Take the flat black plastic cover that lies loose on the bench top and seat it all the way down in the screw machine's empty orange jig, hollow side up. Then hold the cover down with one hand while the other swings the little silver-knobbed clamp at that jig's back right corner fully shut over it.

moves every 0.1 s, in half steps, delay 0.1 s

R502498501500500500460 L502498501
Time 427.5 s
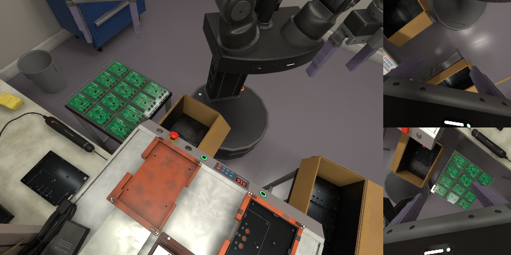C562 R458597367500600500402500479110e530521411 L599596345500600500598500521110e640522419

R497504497500498500460
R491514488499494502460
R479530474497490505500
R468546461496484507460
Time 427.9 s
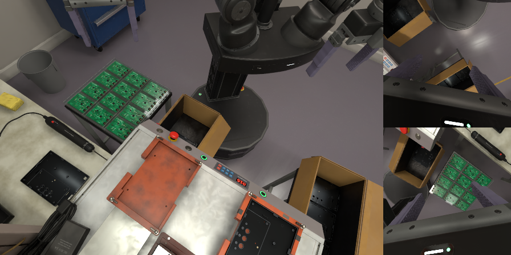C562 R456601363499600499403499475099e526522410 L600596345500600500598500521110e640522419

R459556448496480507460
R453564442494478510460
R450566440492476510460
R450566440492476510460
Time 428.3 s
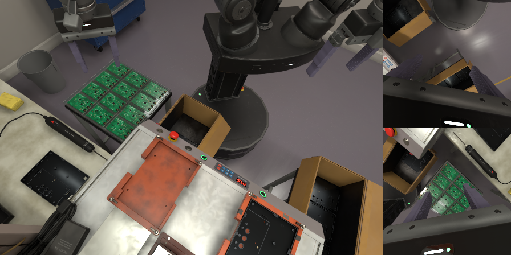C562 R446615351494600495409492460066e513527407 L599596345500600500598500521110e640522419

R450566438492476510460
R450568438492476510460
R450568438492478510464
R450566438492478510500
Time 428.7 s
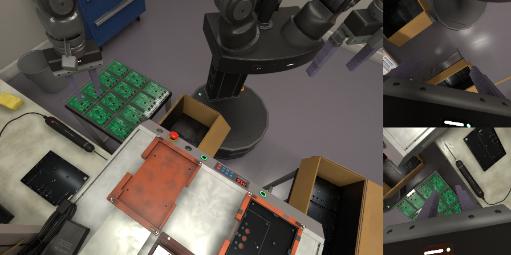C562 R434630337489599489418485445030e500536401 L599596345500600500598500521110e640522419

R450566438492476510500
R450566438490476509500
R450568440490476509500e445570476
R450568440490476509500
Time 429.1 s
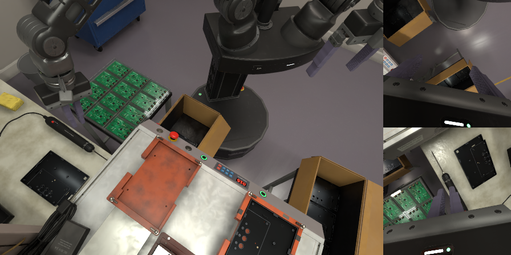C562 R424645323487597481430477432012e487550394 L600596345500600500598500521110e640522419

R451570442490478509500
R455572443490478509500
R461572452491478506500
R466570461491480506500
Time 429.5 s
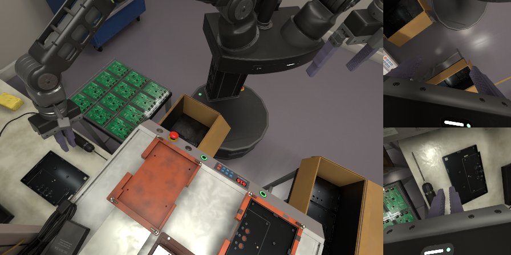C562 R414662311487595473444471423012e479570387 L599596345500600500598500521110e640522419

R475560473493486506500
R486544485495490505500
R492524494
hold
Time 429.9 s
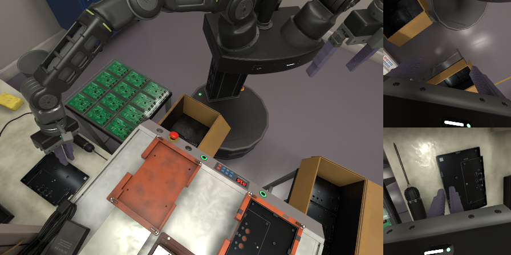C562 R410672306487594469451467419012e477581384 L600596345500600500598500521110e640522419

R500498502498500500500
hold
R500498502498500500497
R500502502
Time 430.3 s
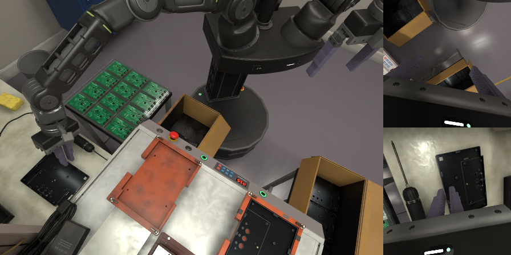C562 R410673306487594468451466420012e476581384 L600596345500600500598500521110e640522419

R497512505
R495522505
R495526505
R499524502
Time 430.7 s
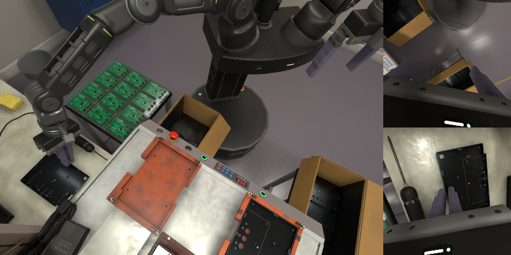C562 R409677307487594468451466420009e476585384 L599596345500600500598500521110e640522419

R500516502
R502508501
hold
L500500502
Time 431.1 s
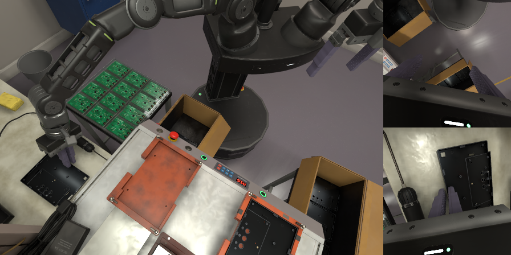C562 R409679307487594468451465420009e476587383 L600596345500600500598500521110e640522419

R503504503500500500491
hold
hold
hold
hold
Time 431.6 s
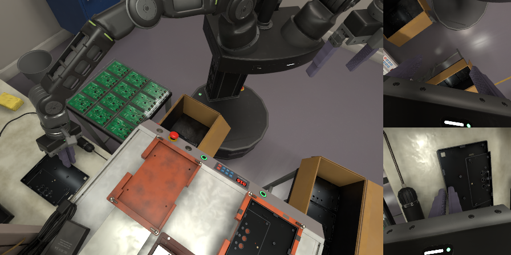C562 R409679307487594468451465420003e476586384 L600597345500600500598500521110e640522419

R502504501
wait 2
R502502501
R503490503
R504476507
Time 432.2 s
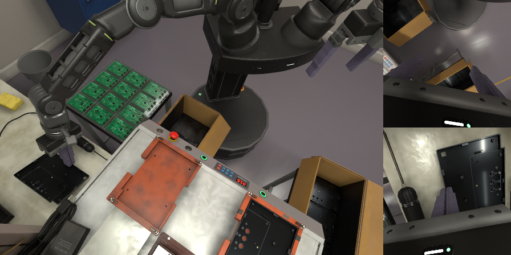C562 R409679307487594468451466420001e476586384 L599597345500600500598500521110e640522419

R504464507500500500500
R504464507
R503478505
hold
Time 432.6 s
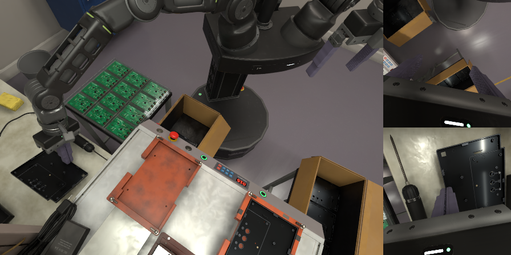C562 R409673308487594468451466420001e476581385 L600596345500600500598500521110e640522419

hold
R500498502
hold
R503494503 L500500502500498500460
R505484503500504500500 L492502500501494504460
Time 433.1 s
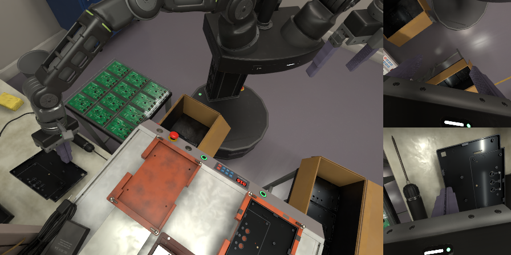C562 R409673308487594468451466420001e476581385 L599597345500600500598500522110e640522419

R507470504502508500500 L481506497501490506460
R510452506501512498500 L468510494502482510500
R515438509501514496500 L456514488503474514500
R519420510503518495500 L447514486504470516460
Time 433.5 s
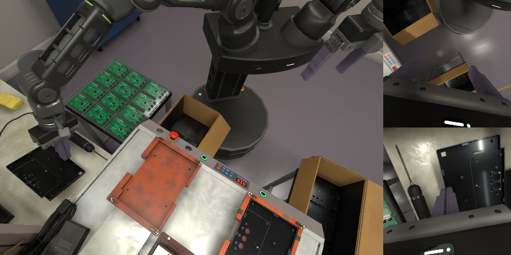C562 R411664309486594470444467424001e478573386 L592599342493600502594506535094e636523416

R525408508505522495500 L445516485504470517460
R532402506505526495500 L445518485504468517460
R538402505504530493500 L442516483504468517460
R549408496504534491500 L440516484504468517460
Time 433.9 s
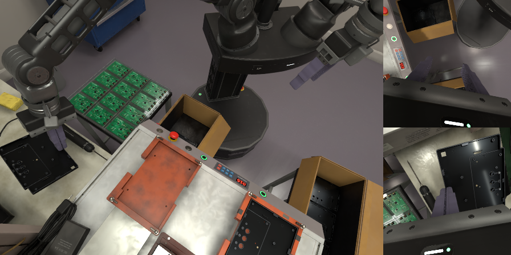C562 R417643310484596476429472436001e485559387 L579603338481598503581515556058e631525411

R557420490504536491500 L442516483504468517460
R568434481504534491500 L444516483504468517460
R572448476504534491500 L444516483503468520460
R579464470502536491500 L442516483503468520500
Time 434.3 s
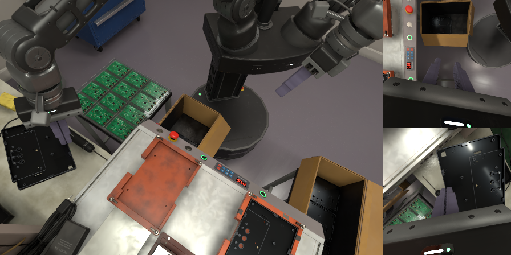C562 R431629306485597483412479456001e492550385 L566607334468595500563521575022e627527408

R582476465500536490500 L442514483504466517500
R585484461500534490500e518496481 L442514481504468517500
R587488460502534489500e515500478 L442516481504468517500
R589490460502534489500e519500475 L444516481504468517500
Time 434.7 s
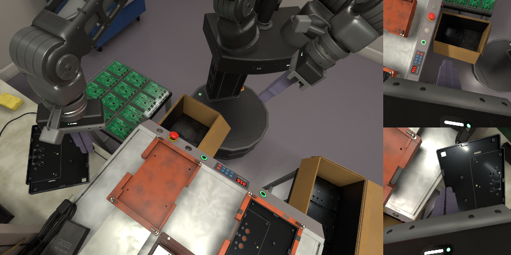C562 R449626298488598487403486482001e497548381 L553611329457590494539524589000e623529405

R590490457500534490500e522502472 L444514483504468517500
R588490458500536492500 L446514480502466518500
R589490460500536492500 L446514480502466518500
R589490460500534490500 L444514483504468517500
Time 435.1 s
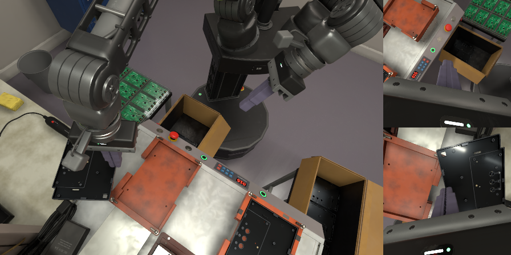C562 R469624288492599490401493509001e503548374 L541614324448584485512525596000e618532404

R587492460498534490500 L442514483504468517500
R586494463498534490500 L444514481502468518500
R584496465498534490500 L446516480504468517500e463518499
R581498468496534493500 L446514480504468517500
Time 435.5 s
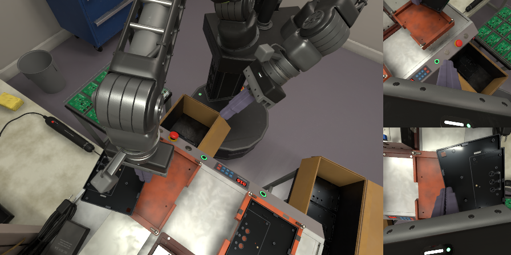C562 R488623279497600491406500535001e508549368 L528618319443578475486520597000e611535403

R573500472496532493500 L446514480504468517500
R560504477494526493500 L451512483502470516500
R546510485497520495500 L457512486501472514500
R527518493 L467506490501480512500
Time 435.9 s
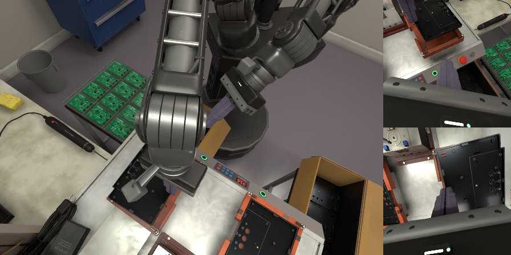C562 R501625274499599489415506553001e512549366 L517622315441573464462514591000e603540403

R512522497498504500500 L480504493502488508500
R504514501 L493502498501494504500
L499498502
hold
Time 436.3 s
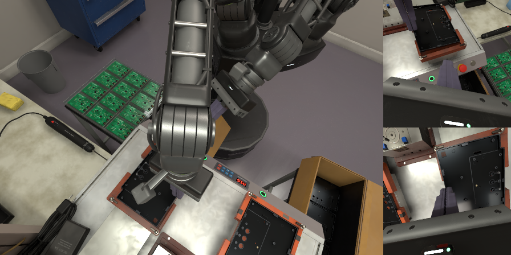C562 R502628273499599488416506555001e512549365 L514622314441571461456512589000e601541403

hold
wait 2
R501496504
R503494505 L503496503
hold
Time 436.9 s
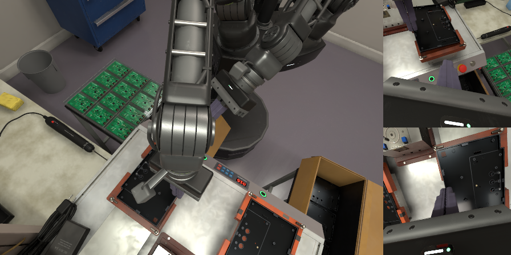C562 R502628274499599488416506554001e512549366 L514622314441571461456512589000e601541403

hold
R500498502
hold
R500500502 L501498504
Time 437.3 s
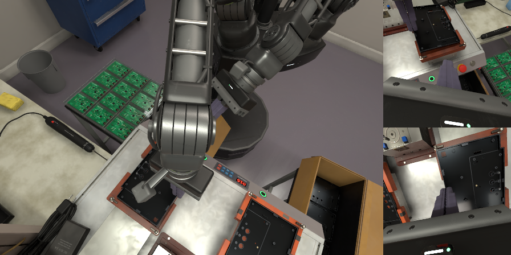C562 R502628274499599488416506554001e512549366 L514622314441571461456512589000e601541403

R500502502
R499506502
R500506502
R500506502
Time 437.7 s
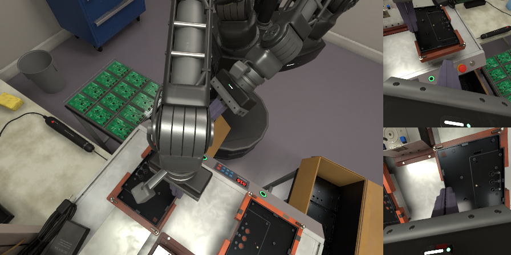C562 R502630274499599488416506554001e512550365 L514622314441571461456512589000e601541403

R500504502
R501504504
R503502505
R503500505500500498500
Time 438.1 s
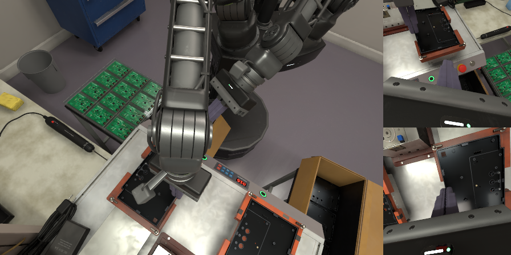C562 R502631274499599488416506554001e512550365 L514622314441571461456512589000e601541403

R501500504503500497500
R499502502505500497500
R500504502505500497500
R500506502506498501500
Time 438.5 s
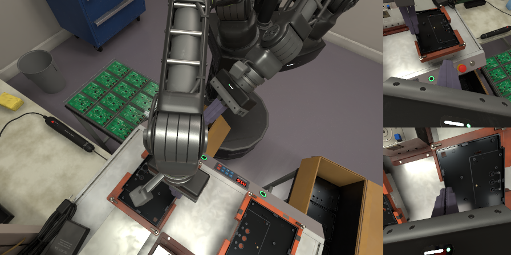C562 R502632274502600491416507555001e512552363 L514622314441571461456512589000e601541403

R500506502505500505500
R500508502506500507500
R502506501504500509500
R502506501504500507500
